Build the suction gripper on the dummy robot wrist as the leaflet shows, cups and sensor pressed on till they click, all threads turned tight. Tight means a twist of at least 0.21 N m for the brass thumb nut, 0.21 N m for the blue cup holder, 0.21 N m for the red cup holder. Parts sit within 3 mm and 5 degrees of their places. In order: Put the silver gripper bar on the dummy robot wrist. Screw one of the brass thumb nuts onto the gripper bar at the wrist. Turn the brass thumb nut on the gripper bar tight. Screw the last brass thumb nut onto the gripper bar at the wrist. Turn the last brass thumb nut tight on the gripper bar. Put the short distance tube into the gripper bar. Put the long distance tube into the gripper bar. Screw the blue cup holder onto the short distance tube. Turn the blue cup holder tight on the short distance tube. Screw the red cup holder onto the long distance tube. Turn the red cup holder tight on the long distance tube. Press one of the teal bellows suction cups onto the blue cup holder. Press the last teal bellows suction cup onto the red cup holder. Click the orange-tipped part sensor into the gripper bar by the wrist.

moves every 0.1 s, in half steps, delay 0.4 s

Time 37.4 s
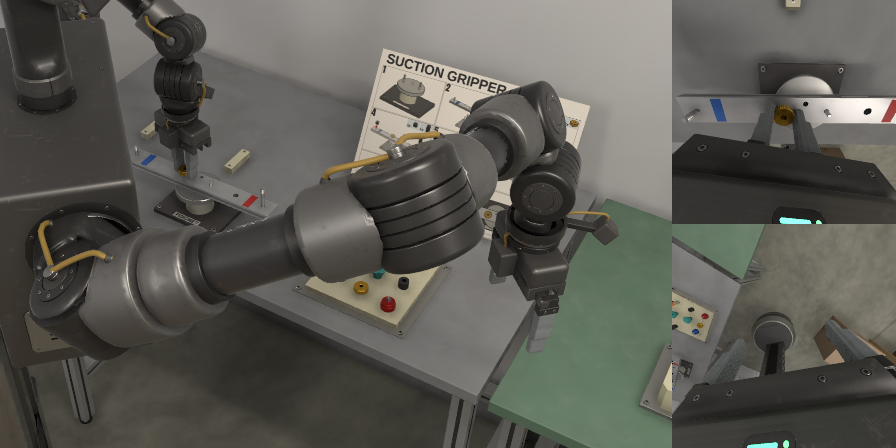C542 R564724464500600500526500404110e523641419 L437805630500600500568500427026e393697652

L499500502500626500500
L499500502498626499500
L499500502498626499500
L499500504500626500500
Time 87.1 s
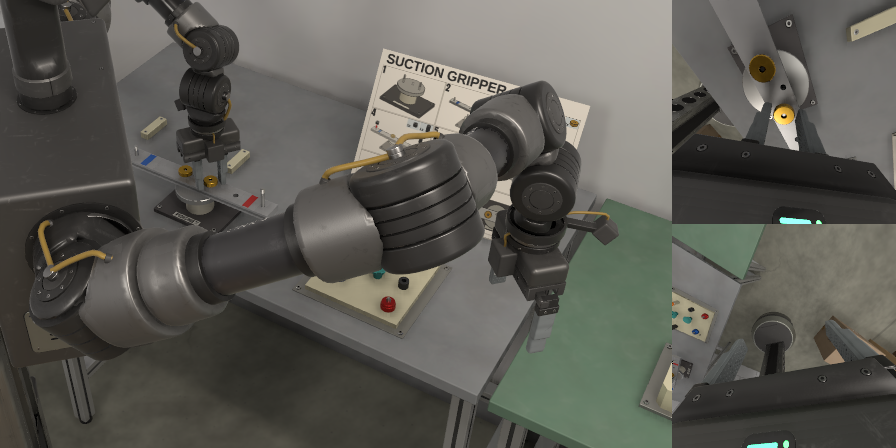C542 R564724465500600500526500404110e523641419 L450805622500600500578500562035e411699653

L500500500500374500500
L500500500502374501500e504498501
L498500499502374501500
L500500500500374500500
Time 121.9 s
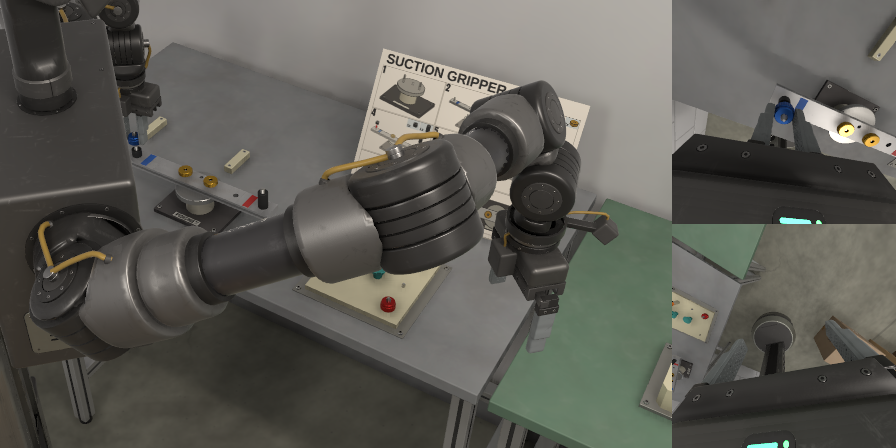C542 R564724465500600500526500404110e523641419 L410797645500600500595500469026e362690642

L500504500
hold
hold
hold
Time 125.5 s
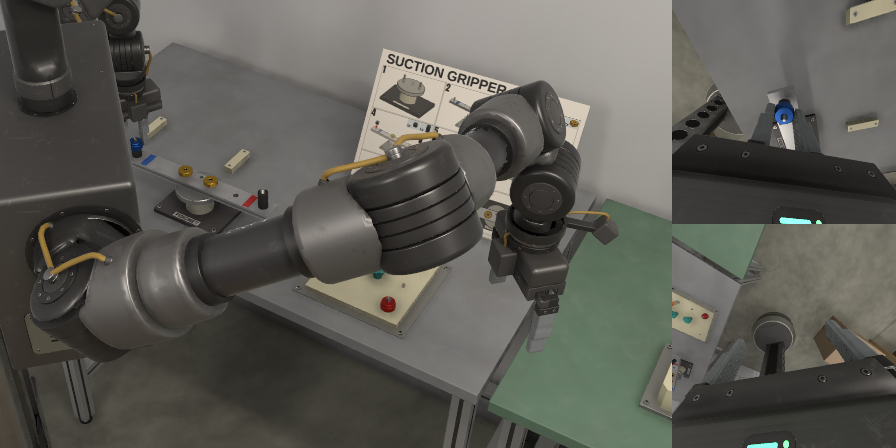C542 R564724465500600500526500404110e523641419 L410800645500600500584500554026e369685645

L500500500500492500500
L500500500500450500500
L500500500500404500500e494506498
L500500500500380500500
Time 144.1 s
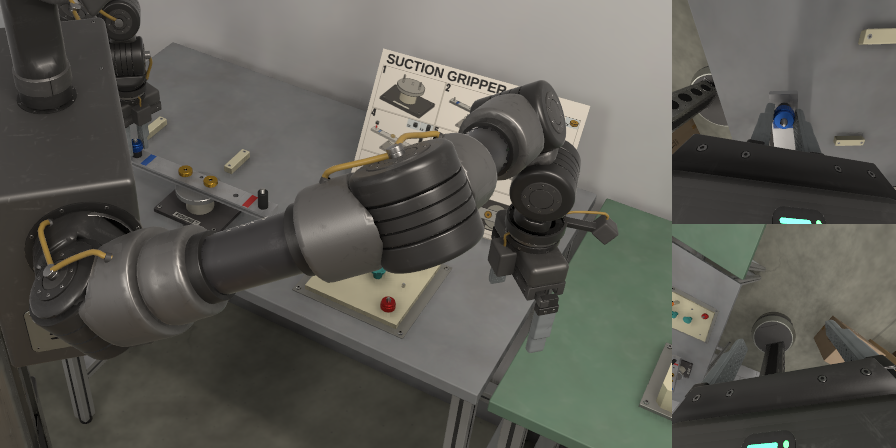C542 R564724465500600500526500404110e523641419 L410803645500600500581500559027e370686645

L501500498500500500507
hold
hold
L500500500500492500500
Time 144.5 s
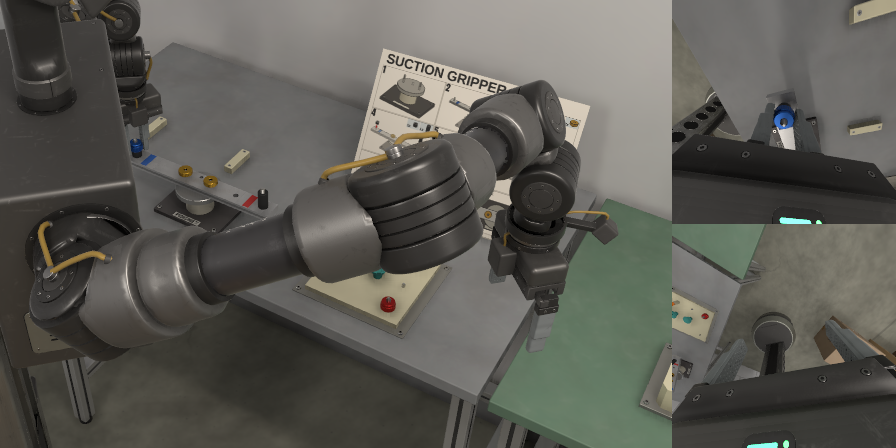C542 R564724465500600500526500404110e523641419 L410803645500600500584500554027e370686646

L500500500500450500500
L500500500500404500500
L500500500500378500500e494504498
L500500500500374500500
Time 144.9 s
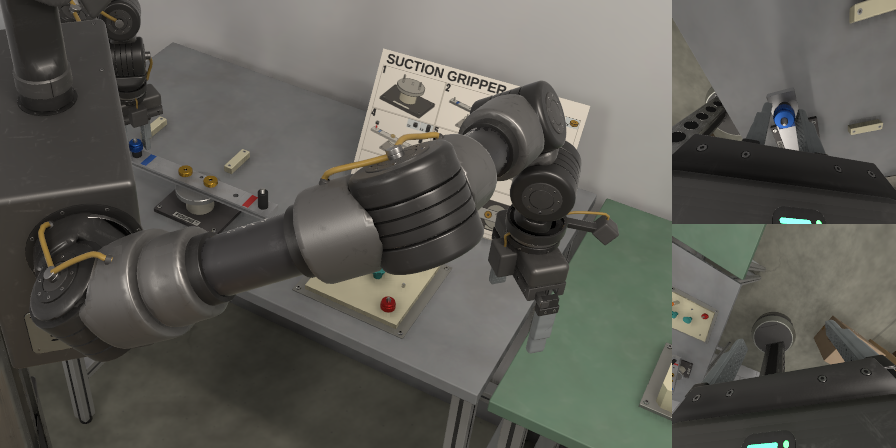C542 R564724465500600500526500404110e523641419 L410803645500600500584500553034e370686646

L500498500500374500500
L498500499500374500500
L498500499500374500500e494504498
L500500500500374500500
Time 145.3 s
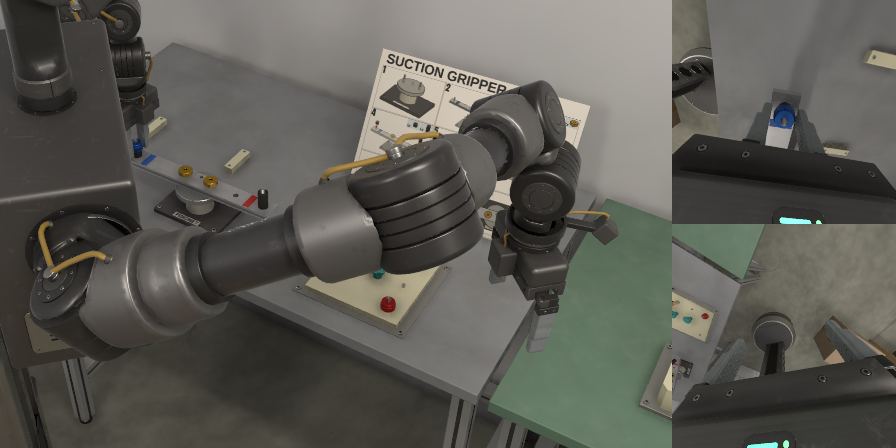C542 R564724465500600500526500404110e523641419 L410803645500600500532500595034e370687645

L500498500500374500500
L500500500499372502500e496506499
L500500500499374502500
L500500500500374500500
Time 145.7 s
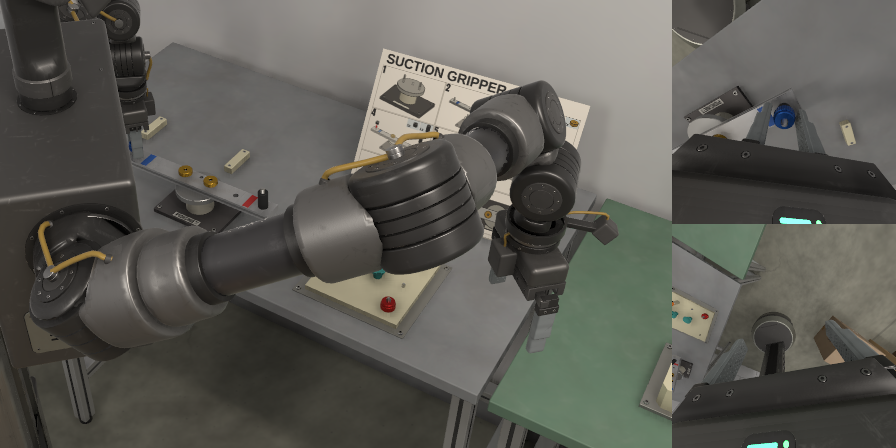C542 R564724465500600500526500404110e523641419 L410803645500600500456500590034e369687645

L500500500500372500500e492504498
L500500500500374500500
L500500500500374500500
L498500499499374502500e496504501
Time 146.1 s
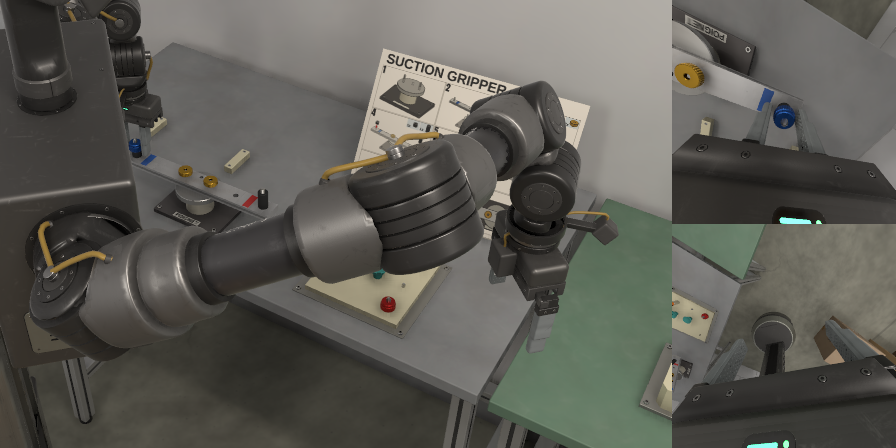C542 R564724465500600500526500404110e523641419 L410803645500600500401500511034e368688645

L501498498499374502500
L500498500500374500500
L500500500500376500500e495506495
L500500500500374500500
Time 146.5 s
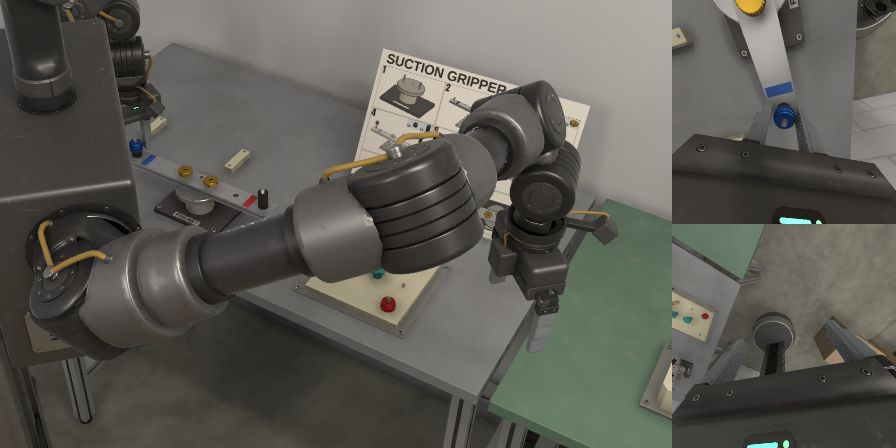C542 R564724465500600500526500404110e523641419 L410803645501600500430500428034e368689644

L500500500500374500500
L500500500500372500500e497506497
L500500500500374500500
L501500498500384500466e495508496
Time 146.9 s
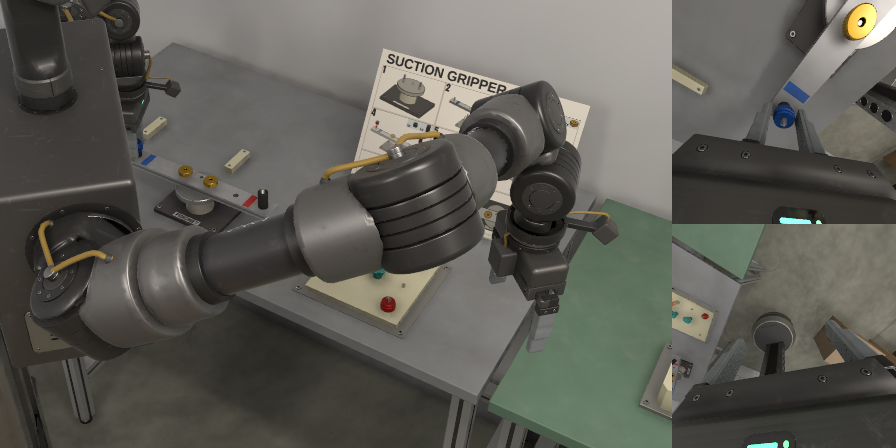C542 R564724465500600500526500404110e523641419 L410803645500600500501500400034e367689644

L501500498500424500500
hold
hold
hold
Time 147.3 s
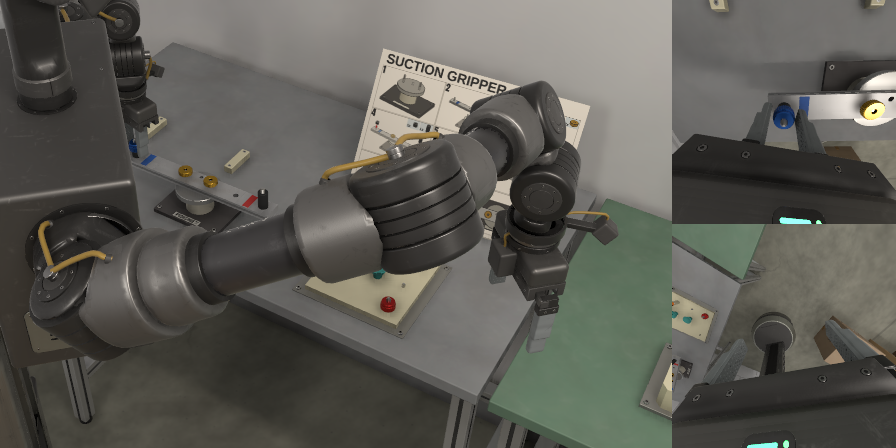C542 R564724465500600500526500404110e523641419 L410803645500600500585500448034e366691643

hold
hold
hold
L500500500500550500500
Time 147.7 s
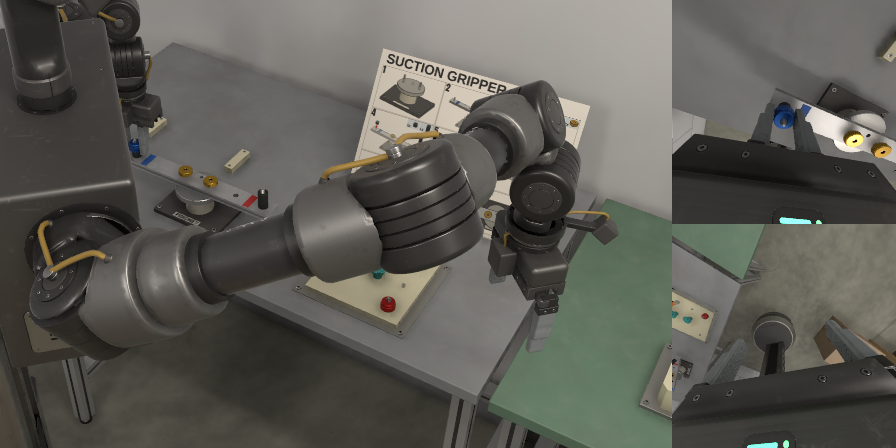C542 R564724465500600500526500404110e523641419 L410803645500600500595500469026e366691643

L500500500500600500500
L500500500500624500500e502496501
L500500500500626500500
L500500500500626500500
L500500500500626500500e503494503
L500500500500628500500
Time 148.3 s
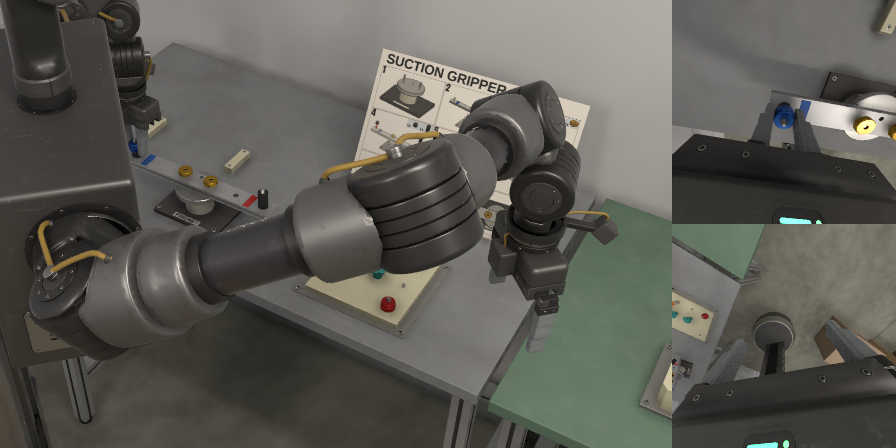C542 R564724465500600500526500404110e523641419 L410803645500600500572500431026e366690644

L500500500500626500500e502496501
L500500500500628500500
L501500498500626500500
L501500498500628500500e501498502
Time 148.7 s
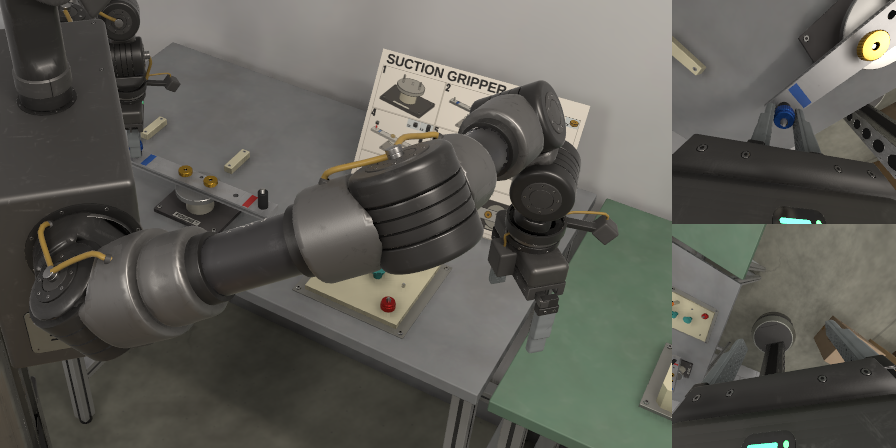C542 R564724465500600500526500404110e523641419 L410803645500600500491500400026e367689644

L501500498500628500500
L501500498500628500500
L501500498500626500500e503496503
L501500498500626500500
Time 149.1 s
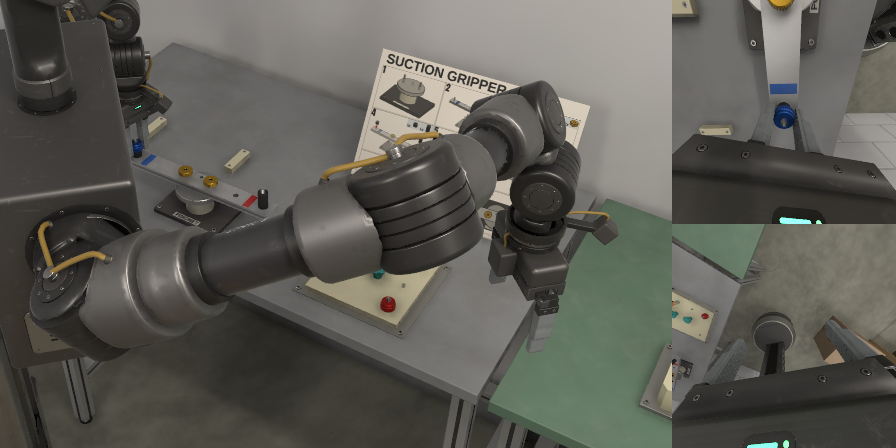C542 R564724465500600500526500404110e523641419 L410803645500600500423500436026e368688645

L501500498500628500500
L500500500500628500500e501500502
L500500500500628500500
L500500500500626500500
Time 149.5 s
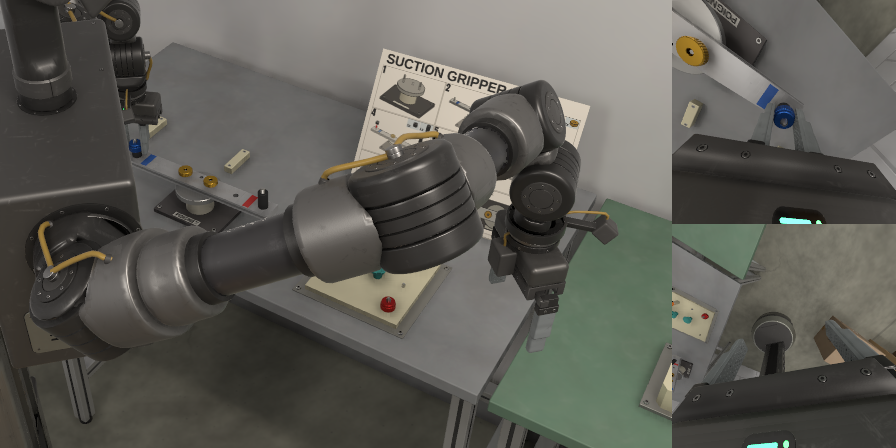C542 R564724465500600500526500404110e523641419 L410803645500600500405500531026e369688645

L500500500500628500500
L500500500500630500500e498496499
L500500500500630500500
L500498500500628500500
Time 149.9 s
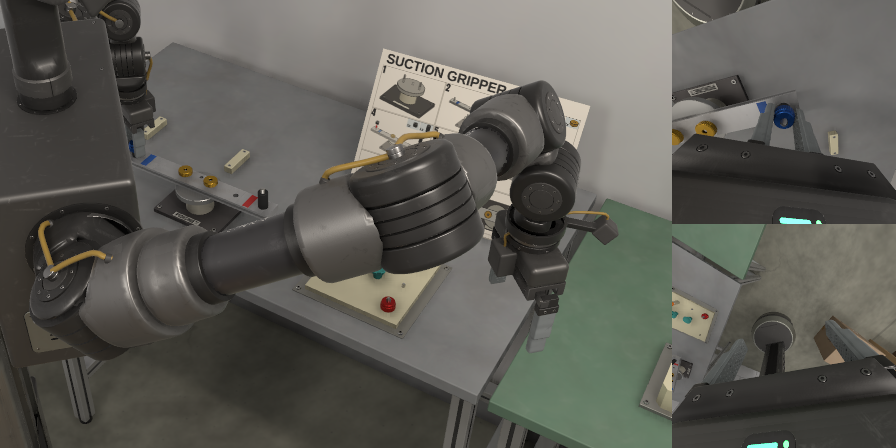C542 R564724465500600500526500404110e523641419 L410803645500600500455500589026e369687645

L500498500500622500500
L500500500498580499500
hold
L500500500500508500500
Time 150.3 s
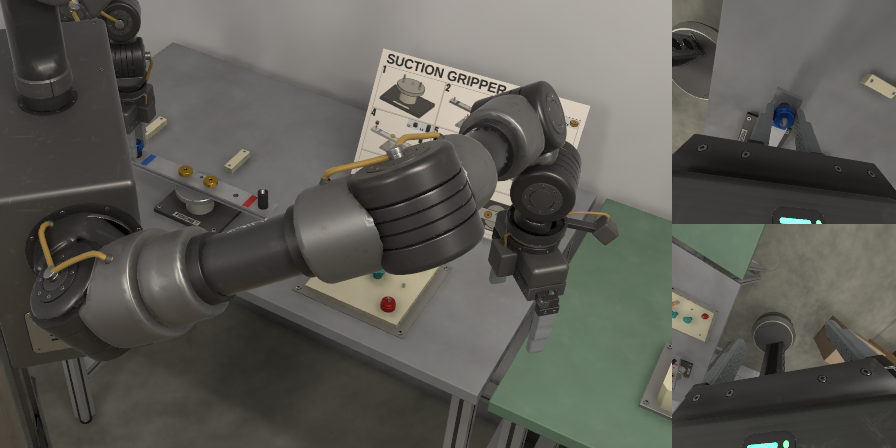C542 R564724465500600500526500404110e523641419 L410803645500600500541500591028e370687646

hold
hold
L500500500500502500511
hold
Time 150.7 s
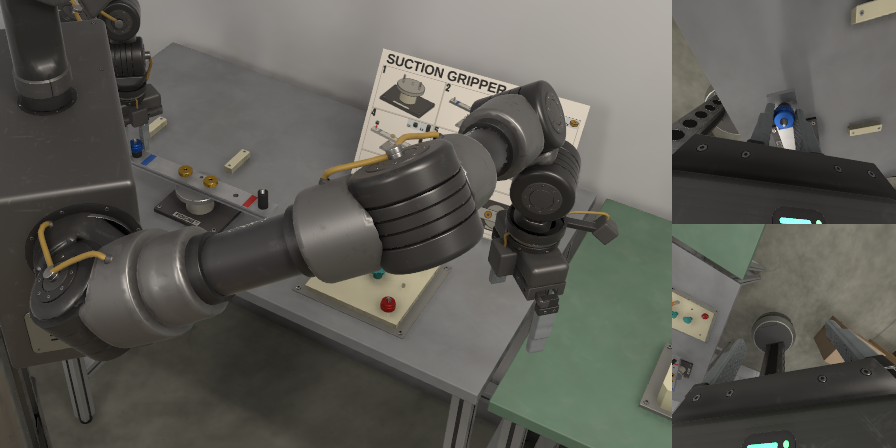C542 R564724465500600500526500404110e523641419 L410803645500600500584500554027e371686646

hold
hold
hold
hold
hold
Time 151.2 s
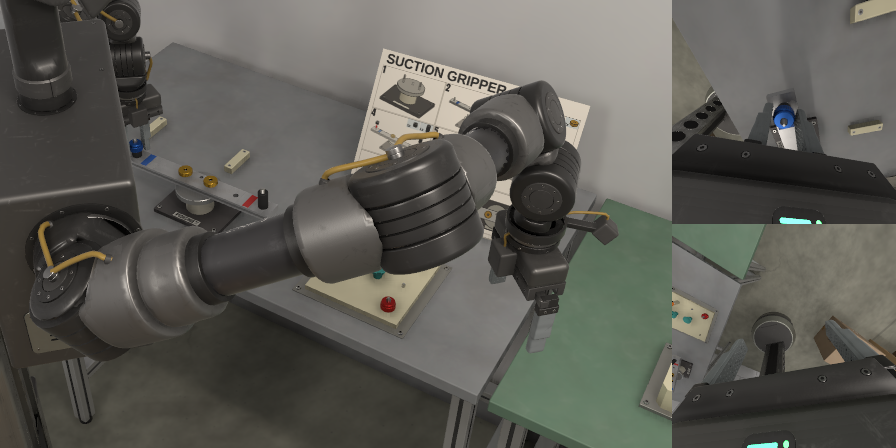C542 R564724465500600500526500404110e523641419 L410803645500600500584500554038e371686646

hold
L500474500e478496490
L502450499500498500500
L515438490500492500500
L533442480500486500500
L561462467500474500500
L588484454499464502500
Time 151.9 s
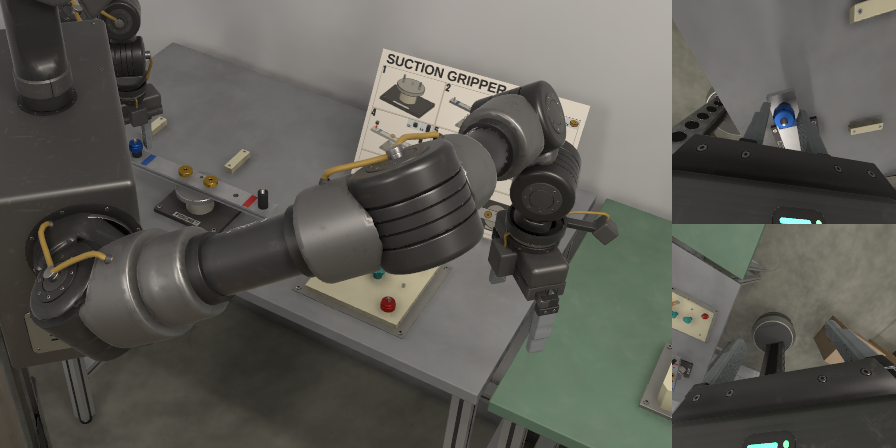C542 R564724465500600500526500404110e523641419 L411800645500600500585500553038e367685644

L606498447499456502500
L614500443500452500500
L614500441500450500500
L613498438500450500500e637540522
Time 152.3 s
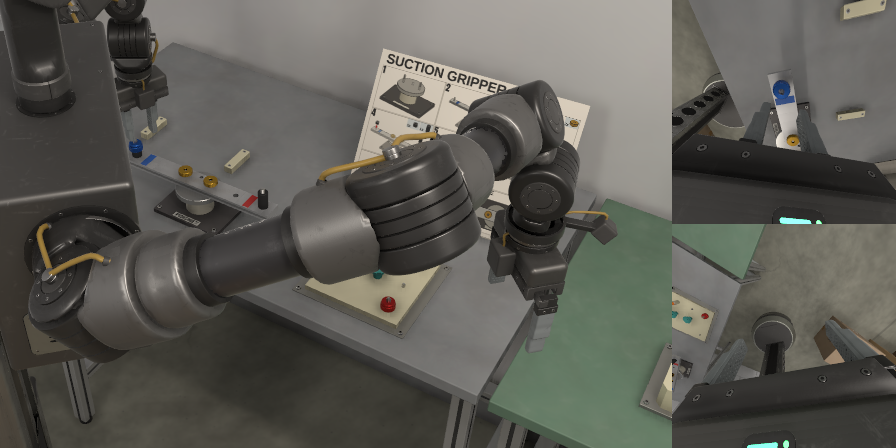C542 R564723464500600500526500404110e523641419 L419790640501600500576499565038e372686646

L610498440500452500500
L612496440500452500500
L610500440499452502500
L612500440500452500500e645506480
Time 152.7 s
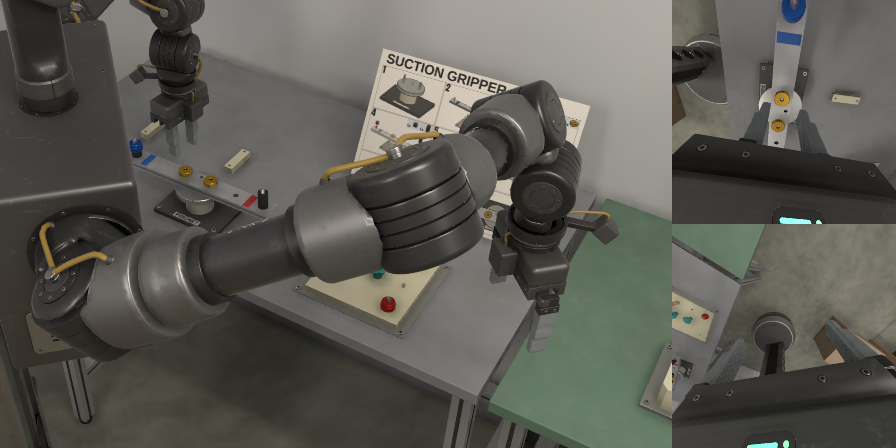C542 R564724465500600500526500404110e523641419 L439790630500600500554500584038e390693652

L605498444500454500500e636486474
L595496450502456501500e625474469
L575498457500464500500e594484470
L555498466501474498500
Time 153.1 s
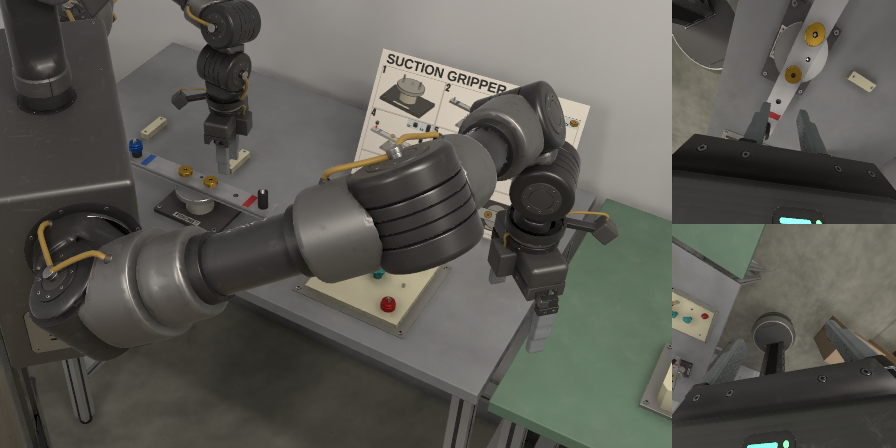C542 R564724465500600500526500404110e523641419 L465790615500600500519501598038e426700651

L539500473501480498500
L534504474500480500500
L544510461500472500500
L561516445500462500500e579502454
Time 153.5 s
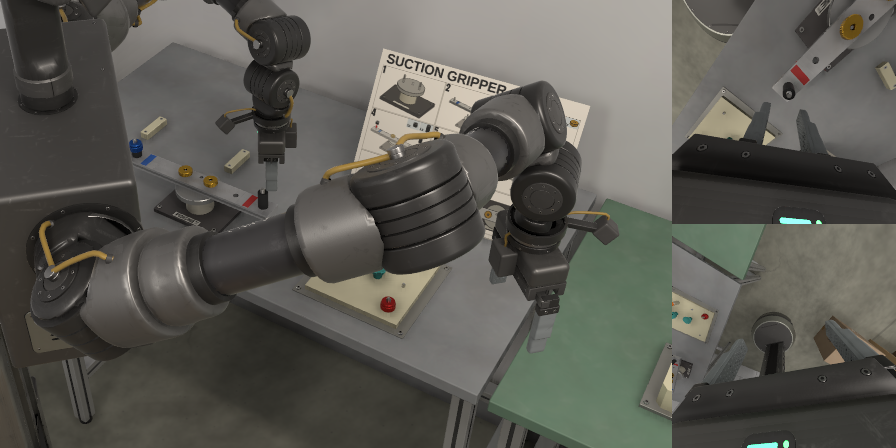C542 R565724464500600500526500404110e523641419 L483790605500600500490500600038e446697645

L578522429500452500500e597504436
L589524419500444500500e598512426
L593526414500442500500
L592524416501442498500
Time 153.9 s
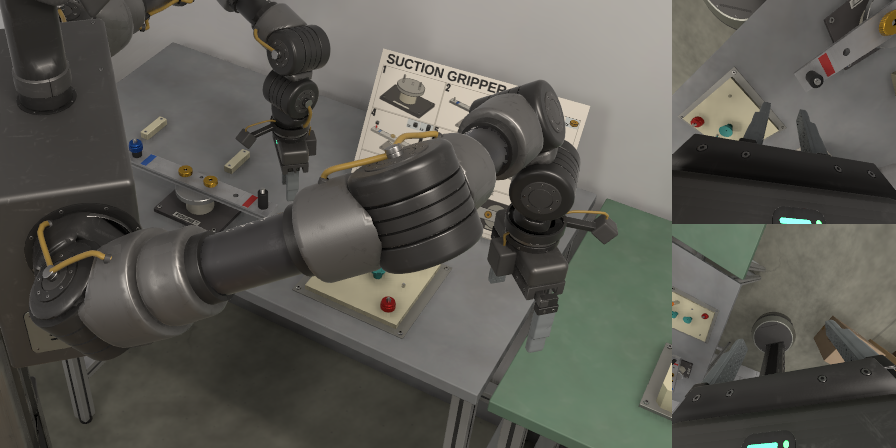C542 R564723465500600500526500404110e523641419 L490791600500600500476500597038e454698641

L590526417501442498500
L588526417501442498500
L582524423500446500500
L575522432501452498500
